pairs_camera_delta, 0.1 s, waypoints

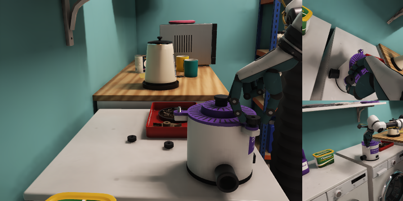R 202 31 524, 3 96 28, -86 -11 50, 25, tips 14 25 124, 24 65 125, 7 66 125, -10 42 56, -22 41 51. Base. Camera 354, -3 -96 -28

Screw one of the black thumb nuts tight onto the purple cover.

position x=+1 y=+1 z=+0 rotation rx=-0.6 ry=-20.1 rz=-6.0 grip=+13 thumb thumb_x=+1 thumb_y=-7 thumb_z=+0 index index_x=+0 index_y=+9 index_z=+0 middle middle_x=+0 middle_y=+9 middle_z=+0 ring ring_x=+0 ring_y=+0 ring_z=+3 little little_x=+1 little_y=-1 little_z=+1 | base forward=+1 left=+0 turn_left=+0.0
